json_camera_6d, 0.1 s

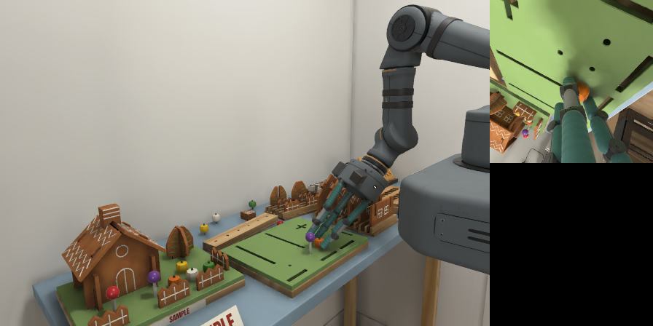R 174 176 779, -61 79 3, 76 57 30, 31. Base. Camera 381, -4 -98 -19
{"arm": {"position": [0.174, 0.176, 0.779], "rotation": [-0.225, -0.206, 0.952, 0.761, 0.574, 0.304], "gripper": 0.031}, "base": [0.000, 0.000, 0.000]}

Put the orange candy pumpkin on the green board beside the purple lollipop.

{"arm": {"position": [0.174, 0.177, 0.780], "rotation": [-0.226, -0.205, 0.952, 0.763, 0.571, 0.304], "gripper": 0.027}, "base": [0.000, 0.000, 0.000]}
